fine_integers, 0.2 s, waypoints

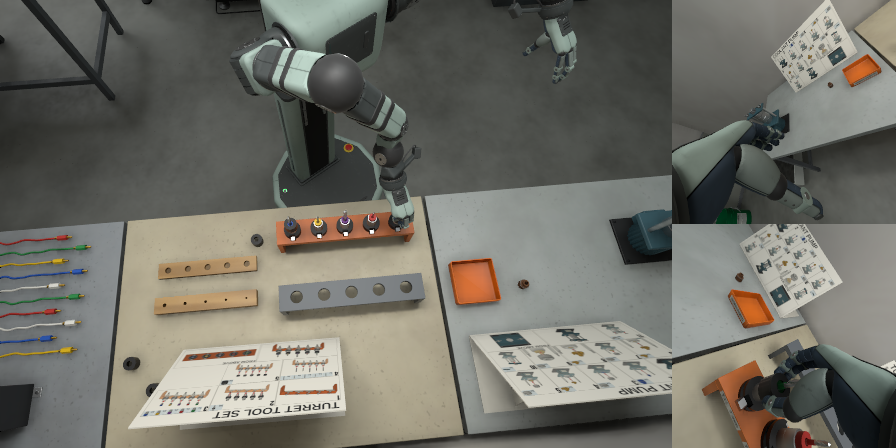R 474 -94 148, -1 0 -100, 97 -25 -1, 27, tips 12 20 104, 20 58 105, 5 59 105, -8 36 47. L 430 345 354, 0 0 -100, -100 0 0, 81, tips 13 10 103, 18 -89 104, 3 -89 105, -11 -90 102. Base. Camera 664 -445 1087, -27 20 -94, 60 80 0
47366,-9440,14757,-24772,-19211,60,2651,1248,1966,10446,1994,5823,10497,488,5930,10532,-814,3593,4690,43029,34514,35435,22203,-22203,-28,8060,1262,1028,10332,1774,-8899,10427,336,-8948,10526,-1055,-9013,10208,0,0,0

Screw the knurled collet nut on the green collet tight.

47384,-9443,14809,-28738,-12822,15,1171,1421,3653,9932,1919,5015,10300,476,4937,10182,-812,3596,4681,42945,34667,35400,22199,-22199,-13,8060,1262,1028,10332,1774,-8899,10427,336,-8948,10526,-1055,-9013,10209,2,1,4
